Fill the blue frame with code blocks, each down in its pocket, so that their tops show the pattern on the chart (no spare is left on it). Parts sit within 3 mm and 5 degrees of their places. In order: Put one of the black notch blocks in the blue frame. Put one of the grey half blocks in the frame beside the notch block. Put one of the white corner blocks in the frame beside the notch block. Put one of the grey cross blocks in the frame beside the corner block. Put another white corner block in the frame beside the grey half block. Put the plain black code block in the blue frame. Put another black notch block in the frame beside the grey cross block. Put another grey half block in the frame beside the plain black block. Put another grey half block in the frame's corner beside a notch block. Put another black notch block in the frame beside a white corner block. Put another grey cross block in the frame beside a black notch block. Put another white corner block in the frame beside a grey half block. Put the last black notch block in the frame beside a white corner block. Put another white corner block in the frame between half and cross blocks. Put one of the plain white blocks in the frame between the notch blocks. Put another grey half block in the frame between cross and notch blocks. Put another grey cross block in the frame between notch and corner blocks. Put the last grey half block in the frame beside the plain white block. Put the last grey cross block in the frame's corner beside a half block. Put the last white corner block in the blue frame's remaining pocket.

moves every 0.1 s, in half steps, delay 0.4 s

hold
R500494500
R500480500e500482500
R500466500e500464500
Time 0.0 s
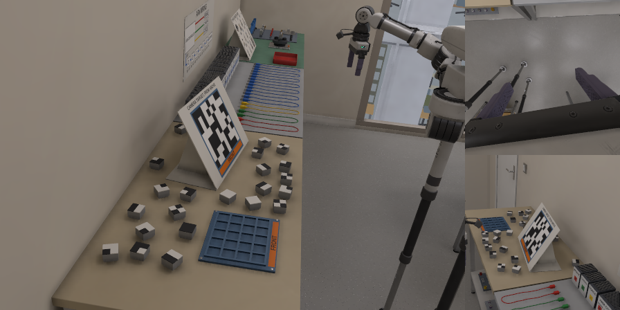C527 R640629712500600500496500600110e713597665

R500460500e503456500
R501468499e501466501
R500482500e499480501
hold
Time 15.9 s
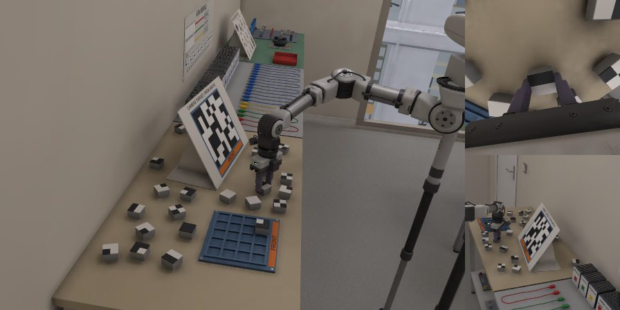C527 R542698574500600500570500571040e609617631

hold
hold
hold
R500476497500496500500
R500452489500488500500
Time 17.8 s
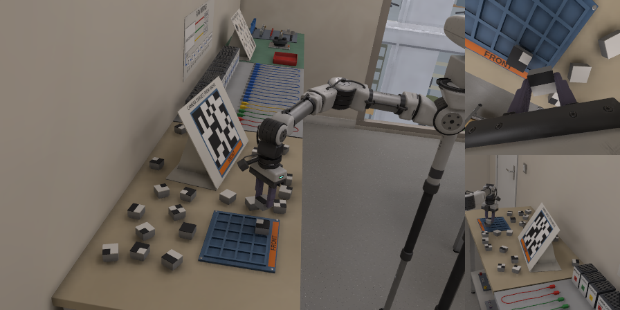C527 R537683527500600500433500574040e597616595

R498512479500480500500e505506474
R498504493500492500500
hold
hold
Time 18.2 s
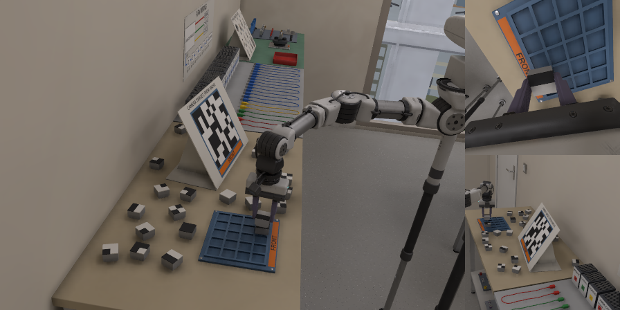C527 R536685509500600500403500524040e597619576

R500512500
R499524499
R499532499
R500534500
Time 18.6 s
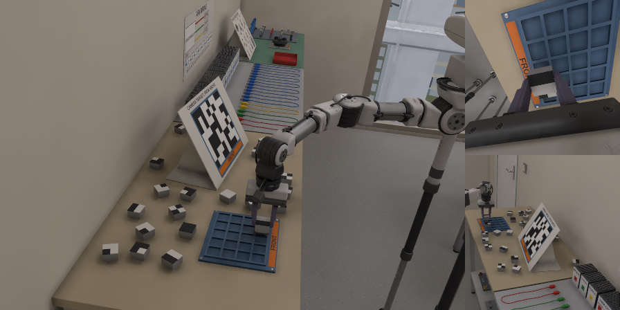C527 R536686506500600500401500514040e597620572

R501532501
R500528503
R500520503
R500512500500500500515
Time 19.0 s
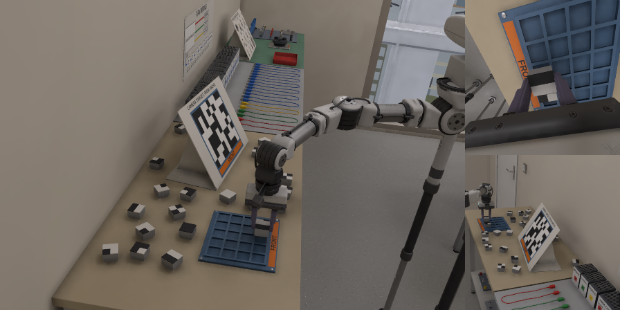C527 R536690506500600500401500514040e597622572

hold
R500502500
hold
hold
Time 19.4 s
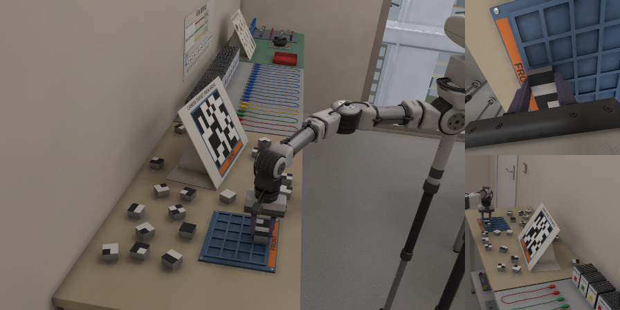C527 R536696507500600500401500514040e597626572

hold
hold
hold
R500478503500500500505
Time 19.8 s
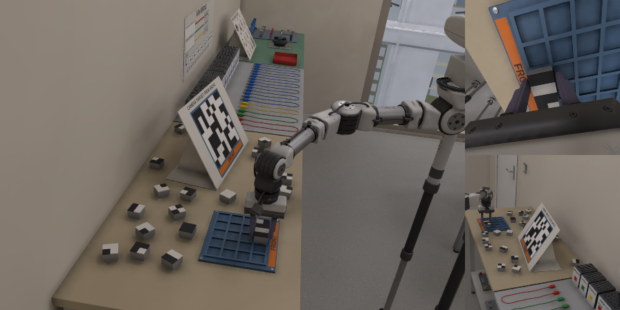C527 R536696507500600501401500514052e597626572

R502456515501502501500
R502448559501508501500
R508460606501514499500e493462611
R506472634499518499500e501464637
R510482638499520499500e510474635
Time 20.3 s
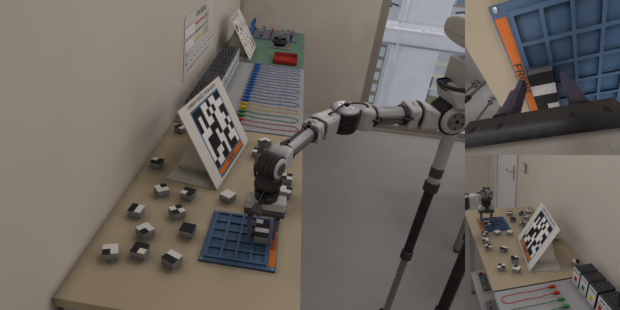C527 R536695507500600501401500514060e597625572

R510488638501520499500e521486629
R512492640501520499500e527486618
R509492640500520497500e534486611
R509494640500520497500e542490608
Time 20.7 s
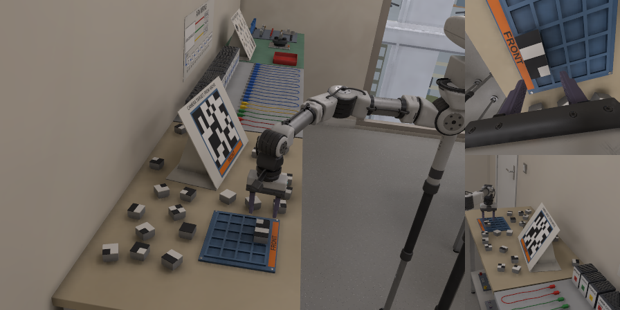C527 R537686524499600501403499522060e597618592

R509494637501520499500e546488597
R510498638501520499500e548492592
R510498638500520500500e551494586
R509498637499520499500e554498580
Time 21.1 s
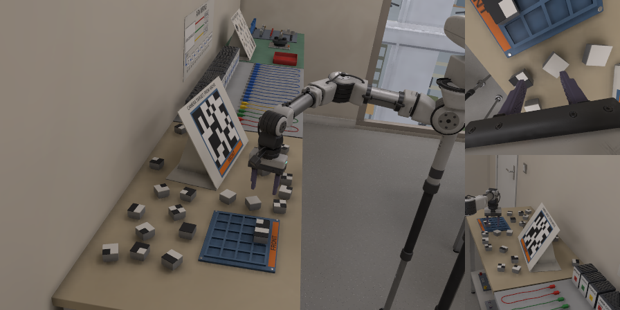C527 R539684552499600501407499536060e602615617

R509500637500520500500e552500570
R510500635500520500500e555496565
R510502635500520500500e553498558
R509500637501522499500e551500551
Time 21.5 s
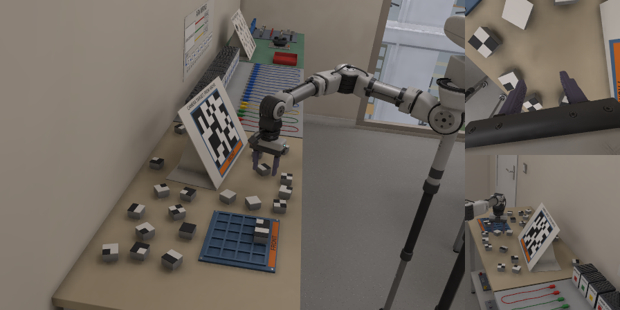C527 R541683580500600500413499549060e612613636

R508502638501520499500e547504544
R509504637500520500500e545504539
R509506637500520500500e542506534
R508506636500520500500e535508527
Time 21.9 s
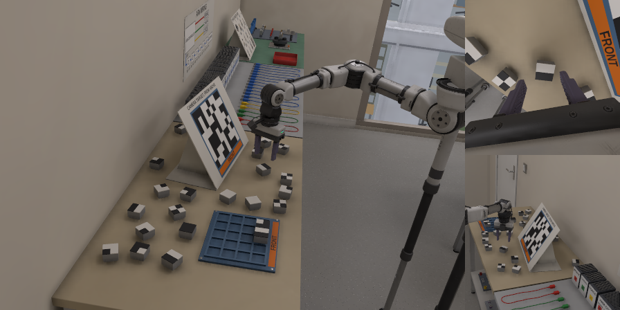C527 R544683608500600500421500561060e624613650

R507508627500518500500e528508520
R507510616500516500500
R504514586501512501500
R503516558501510501500
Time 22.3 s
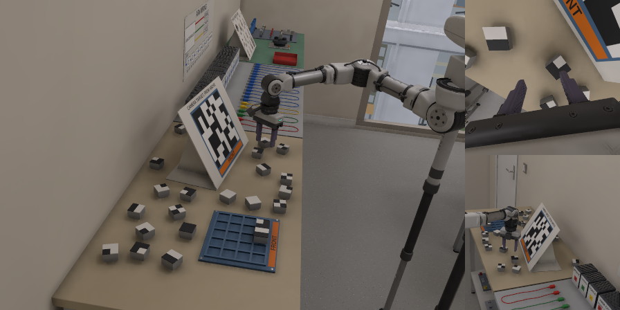C527 R546684637500600500430500572060e633614658

R502510527
hold
hold
R499500499
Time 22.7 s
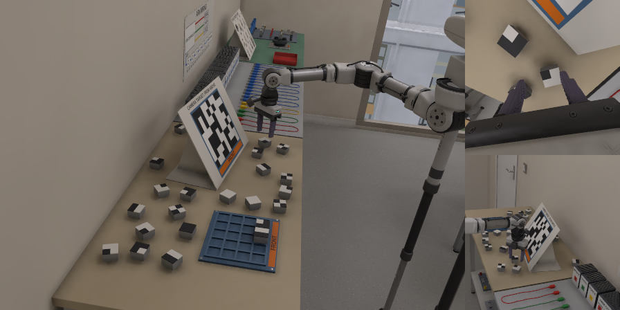C527 R548686660500600500439500579060e638617661

R500504500500498500500
R503520503500490500500
R507540507500482500500
R506550505500484500500e499520501
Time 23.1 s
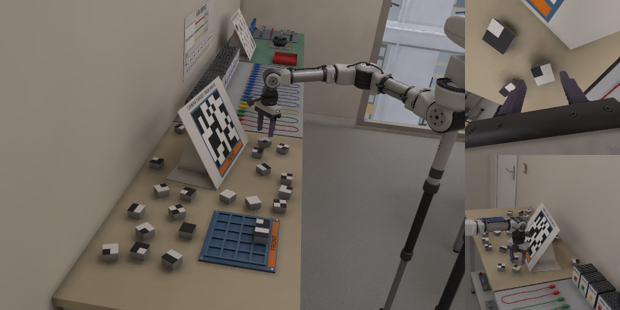C527 R548687663500600500441500581060e638618662

R503548503500494500460
R500530500500500500460
R500514500500500500460
hold
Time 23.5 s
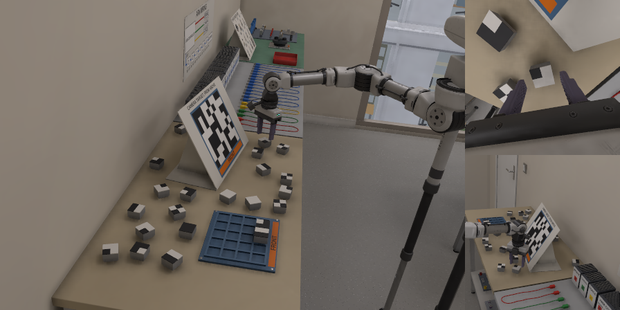C527 R549693664500600500434500575060e639620662

hold
hold
hold
R500500500500500500460
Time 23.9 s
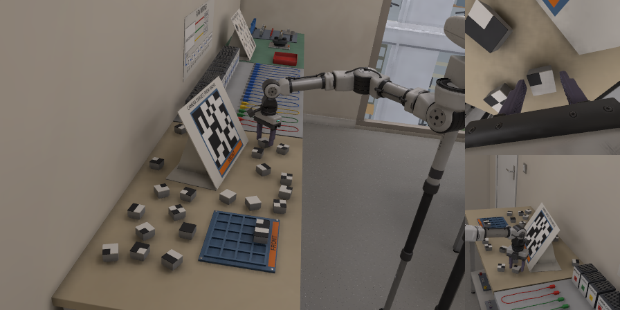C527 R549698664500600500433500575060e638623662

R500500500500500500490
R500500500500500500490
R500500500500500500490
hold
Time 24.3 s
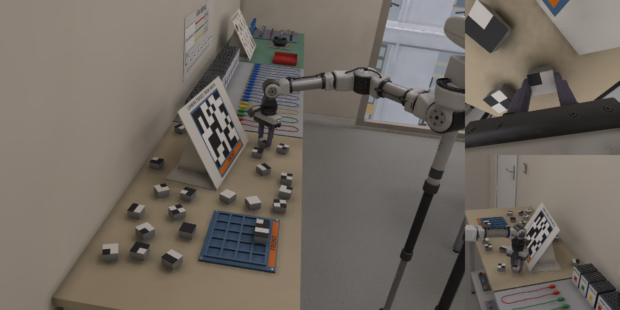C527 R549698664500600500433500575040e638623662

R500496500
R500476494
R498454482500498500500
R496448436500490500500e496466496
R493456390500484500500e485468489
R492470359501480499500e472474480
R491478355499478499500e467480474
R492486356499478499500
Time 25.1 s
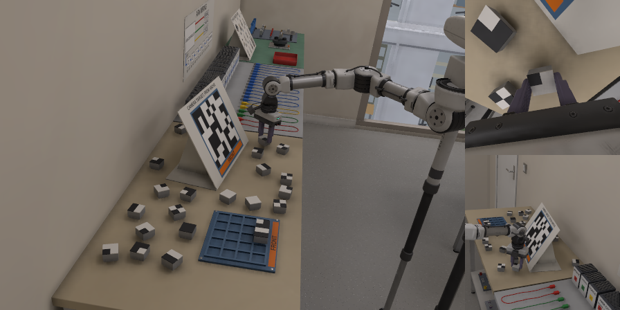C527 R549694663500600500433500574040e639621662

R492486356499478499500
R492490353500478500500e449492455
R489490353500478500500e447492448
R491492355500480500500e441496440
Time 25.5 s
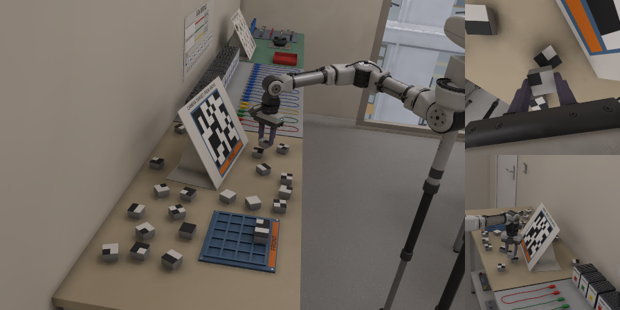C527 R547686637500600501424499565040e634615659

R491494355499480499500e441504434
R491496355499478501500e441498426
R489498353499478501500e442502419
R489498353500478500500e445502410
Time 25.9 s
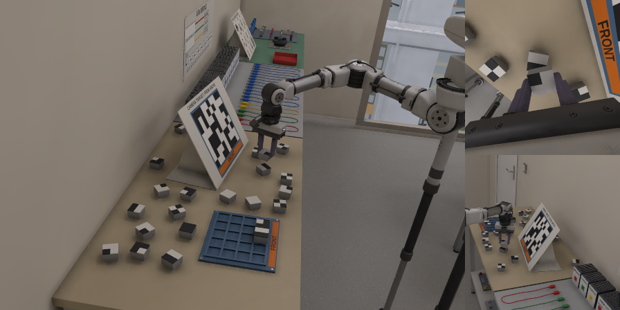C527 R545684608500600501415500552040e624613650

R489498353500478500500e447510404
R491502355500478500500e453512398
R489502356499480501500e460508394
R491506363499480501500e467510392
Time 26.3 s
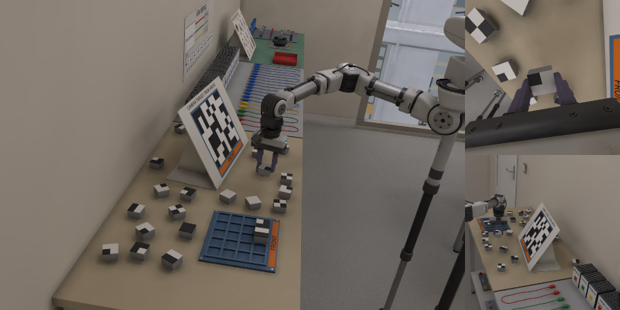C527 R542683578500600500408500539040e612614635

R493510376499482501500e474516396
R494512407500486500500e484514417
R496514439499492501500e490510444
R498508470499496501500
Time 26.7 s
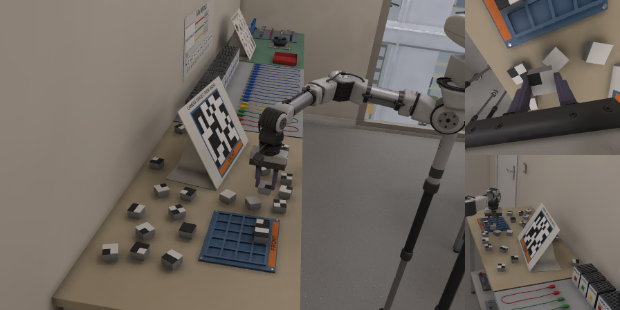C527 R540683548500600500403500525040e601615614

hold
hold
hold
R501510501
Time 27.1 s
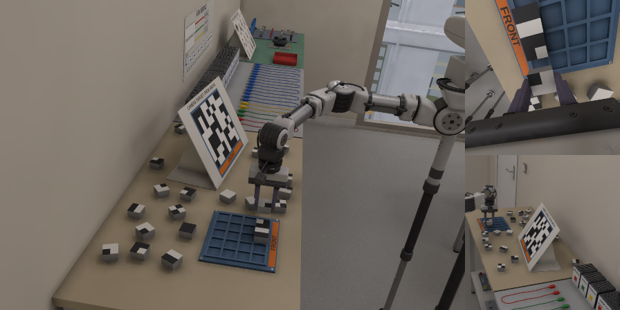C527 R539686528500600500401500515040e597618597

R503522503
R503530503
R500532500
R500530497
R500528497
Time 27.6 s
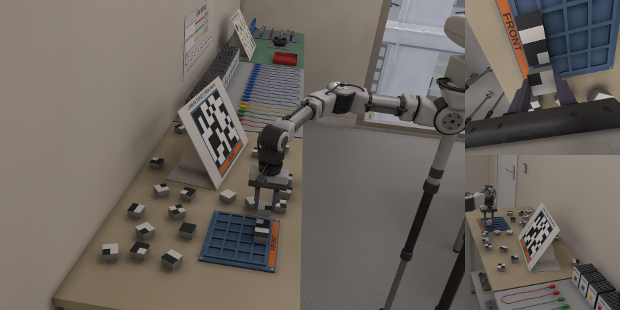C527 R539687527500600500401500514040e597619596

R499520499
R500512500500502500515
hold
R500502500
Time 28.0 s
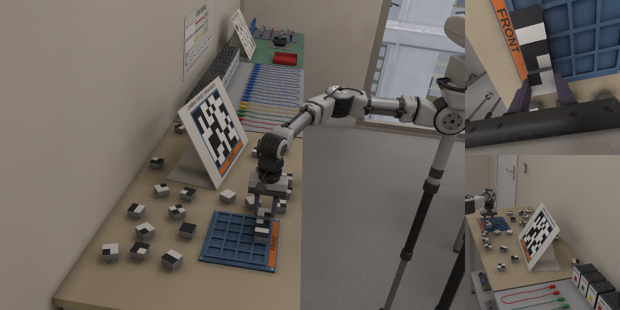C527 R539693527500600500401500514040e597622596

hold
hold
hold
R503474503500496500505
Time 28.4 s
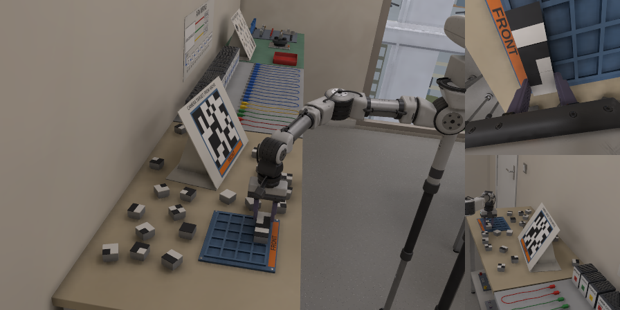C527 R539696527500600500401500515048e597624595

R506450514500490500500e501470517
R519442553500464500500e509458561
R533452594500438500500e520460601
R542468622500422500500
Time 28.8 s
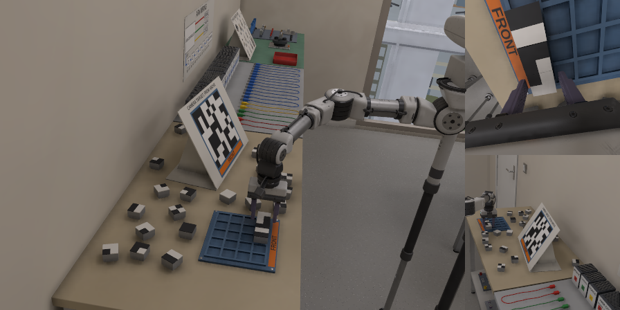C527 R539696527500600500401500515059e597624595

R545478627500416500500
R547490629501414499500e549490620
R545494627501412499500e558492614
R545500627500414497500e563494605
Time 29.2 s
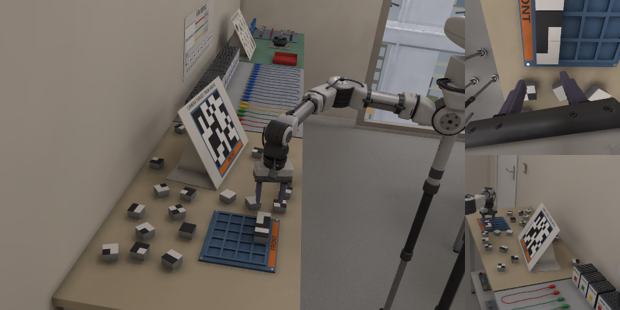C527 R544685539500600500401500484060e599617607

R547506626500414497500e570502601
R545510619501420499500e571502588
R539514608500428500500e569508578
R528518581501446499500e551510553
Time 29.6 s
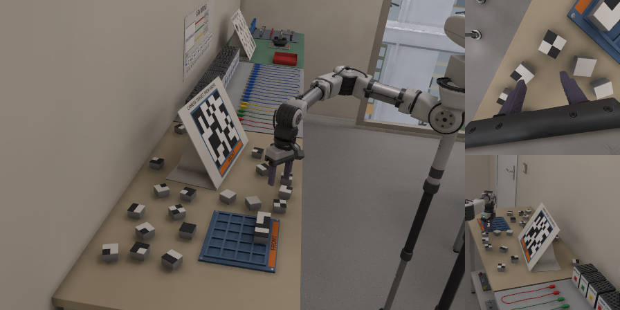C527 R553683565499600500428499431060e609614632

R517520552501464499500e531506529
R509518522501482499500
hold
hold
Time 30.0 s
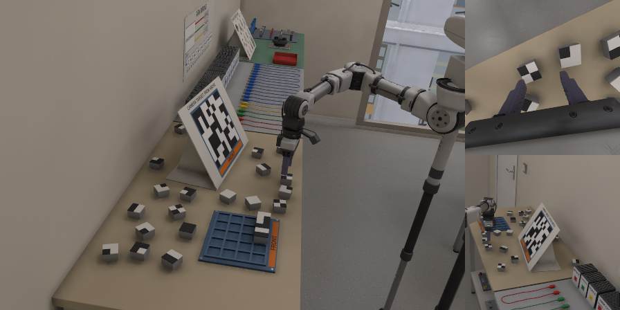C527 R562685588499600500473500404060e624615650

hold
R499518499
R500538497
R500550497
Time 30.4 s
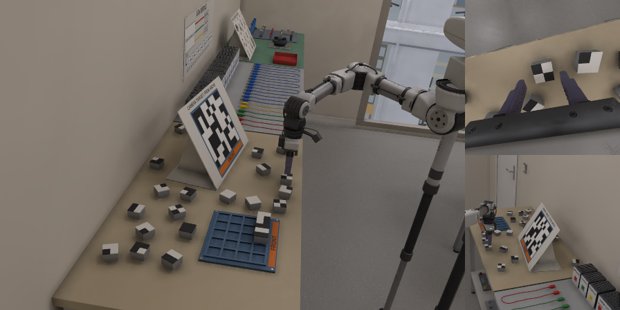C527 R563687592500600500485500401060e629616654

R500546500500500500460
R500530500499500501460
R499514501500500500460
R500504500500500500500
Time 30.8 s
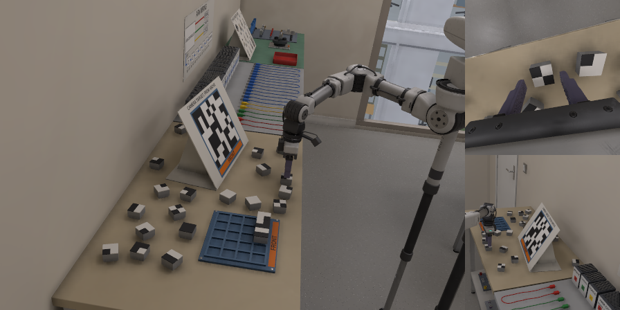C527 R563692592500600500485500401060e628618654

hold
R500500500500500500460
R499500501500500500490
R500500500500500500490
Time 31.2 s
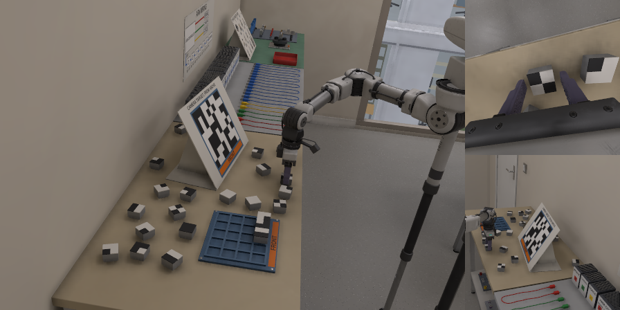C527 R563697592500600500485500401054e628622654

R500500500500500500490
hold
hold
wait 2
R500476497
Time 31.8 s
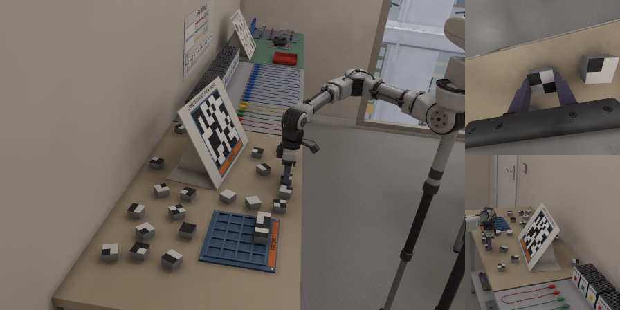C527 R563698592500600500485500401040e628623654

R494452489e496472496
R474440451e465464464
R453444412e435470431
R439462383e422492411
R433470378e421494397
R435484376e428502389
R435488376e435504379
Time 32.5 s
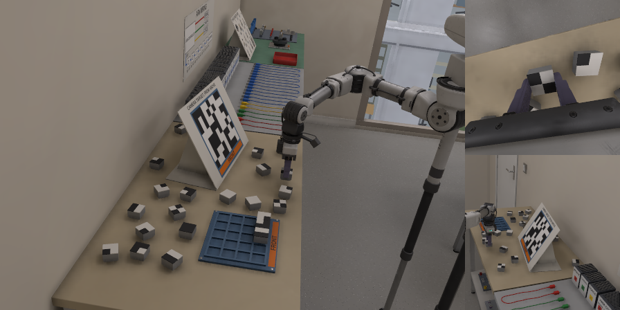C527 R561690589500600500485500401040e625618652

R433492375499498501500e443504373
R433498375e453508366
R436504381e463512361
R444512393e476520368
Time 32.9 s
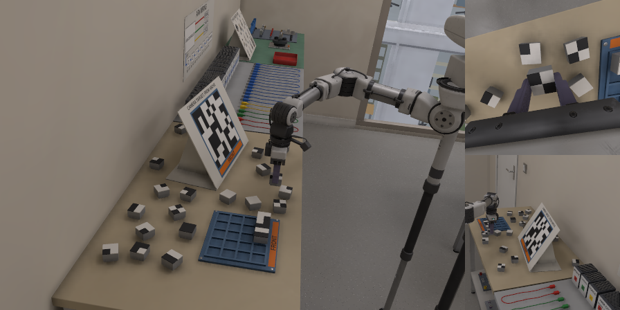C527 R548684565501600500485501401040e609617631

R456516421e489514397
R471518451e498514435
R485514478
hold
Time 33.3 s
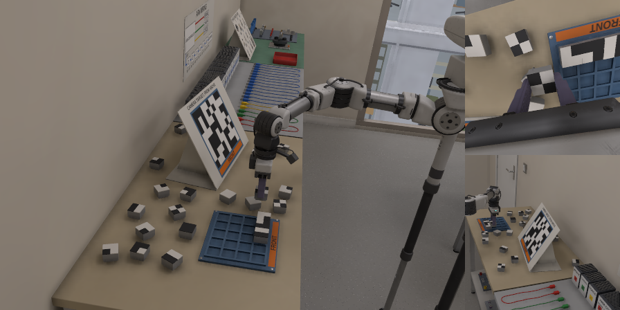C527 R535683540501600500486500401040e598618604

hold
R499498501499500501500
hold
hold
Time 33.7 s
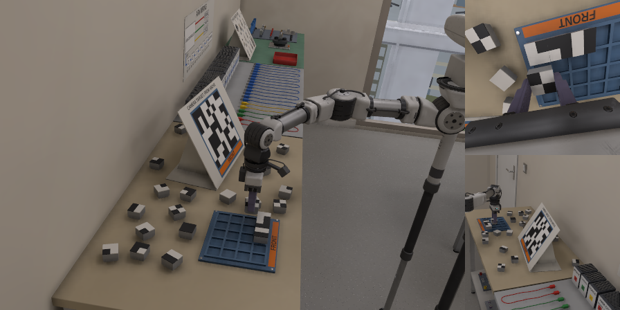C527 R529686528501600500486501401040e596621587

R499510501
R499522504
R499532504
R500534503
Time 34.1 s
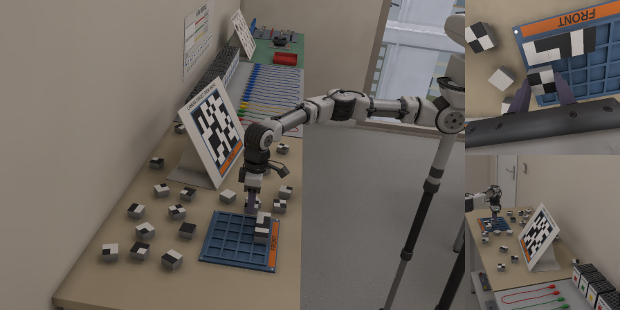C527 R528686528500600500486500401040e596622588

R503532500
R501526499501500501500
R500520500
R500514500500500500515
